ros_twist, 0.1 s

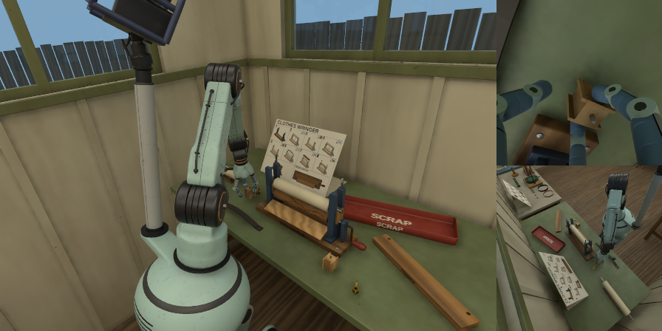R 348 268 60, 11 -2 -99, 99 -1 11, 44, tips 0 -41 147, 22 11 150, -22 11 150. Base. Camera -347 -580 740, 57 68 -45, 74 -67 -8

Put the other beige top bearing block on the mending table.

twist: {linear: {x: 0.004, y: -0.001, z: -0.050}, angular: {x: 0.00, y: 0.00, z: 0.00}}
gripper: {position: 0.029}
thumb: {thumb_x: 0.000, thumb_y: 0.000, thumb_z: 0.000}
index: {index_x: 0.000, index_y: 0.000, index_z: 0.000}
middle: {middle_x: 0.000, middle_y: 0.000, middle_z: 0.000}
cmd_vel: {linear: {x: 0.000, y: 0.000}, angular: {z: 0.00}}
